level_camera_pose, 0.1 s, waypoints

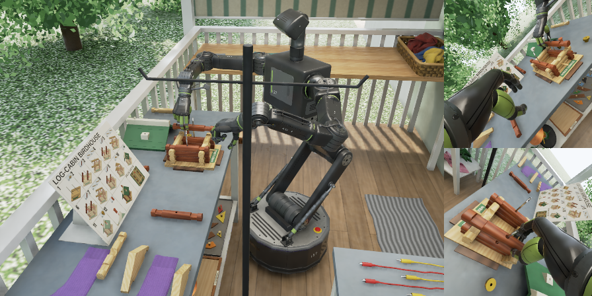R -191 813 1515, -2 100 2, -17 2 -99, 18, tips 15 31 124, 24 64 125, 6 64 125, -10 42 56, -22 41 51. L -12 700 1164, -21 97 13, 83 25 -51, 37, tips 15 -21 124, 24 -73 125, 6 -73 125, -10 -40 66, -22 -39 59. Base. Camera 942, -1 53 85, 100 3 0
R452703629498600502483502401018t500500500i500500500m500500500r500500500l500500500 L497675541479597513583525449037t500500500i500500500m500500500r500500500l500500500 B500500500

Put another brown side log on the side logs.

R452709629500600500482500402003t502528489i498485495m499487494 Lt501501500
